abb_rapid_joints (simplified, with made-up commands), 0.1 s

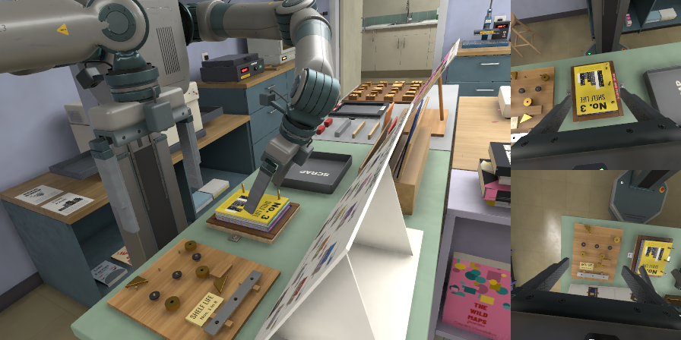R joints 91 66 -90 120 91 -90 53, 504 -371 186, 0 0 -100, 0 100 0, 128. L joints 88 -7 -112 60 -53 83 -118, 529 -130 76, -49 -2 -87, -5 100 1, 116. Torso joints 785. Camera 891 -651 431, -53 73 -42, 83 54 -11
T_ROB_R: MoveAbsJ [91.3,66.4,-90.3,119.8,90.7,-90.4,53.4], v10, fine, tool0;
T_ROB_R: g_MoveTo 128.0;
T_ROB_L: MoveAbsJ [88.2,-7.4,-112.5,59.6,-52.7,82.8,-118.1], v10, fine, tool0;
T_ROB_L: g_MoveTo 115.9;
Set_torso [784.6];

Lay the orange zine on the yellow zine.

T_ROB_R: MoveAbsJ [91.4,66.3,-90.2,119.9,90.8,-90.5,53.5], v10, fine, tool0;
T_ROB_L: MoveAbsJ [94.7,-0.2,-113.9,74.1,-56.8,76.3,-112.6], v600, fine, tool0;
Set_torso [783.6];
